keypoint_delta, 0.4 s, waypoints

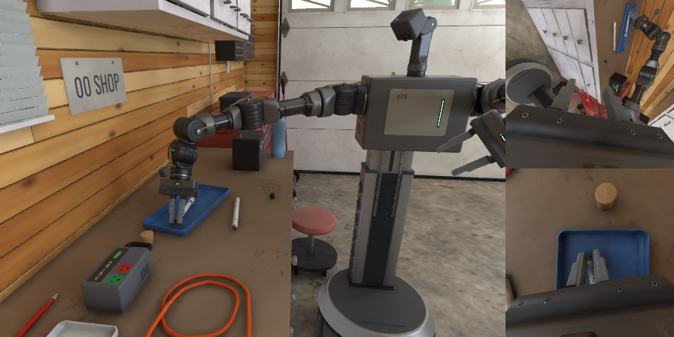R -236 468 838, -7 87 -50, -99 0 13, 14. L 451 222 673, -60 64 47, -50 -76 41, 50. Camera 492, 0 34 94, 100 0 0

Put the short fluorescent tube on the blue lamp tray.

R499503500488500503516500498 L499500499501501502501501501
